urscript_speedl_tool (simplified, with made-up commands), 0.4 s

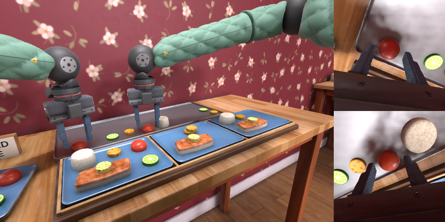R -75 220 559, 0 100 0, 97 0 23, 53. L -265 220 452, 0 100 0, 71 0 70, 53. Camera 1115, -1 31 95, 100 5 0

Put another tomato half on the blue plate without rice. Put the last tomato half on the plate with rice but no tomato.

right: speedl(in_tool([-0.003, 0.000, 0.037, 0.00, 0.00, 0.00]), a=5)
right: rq_move(132)
left: speedl(in_tool([0.000, -0.002, 0.034, 0.00, 0.00, 0.00]), a=5)
left: rq_move(132)
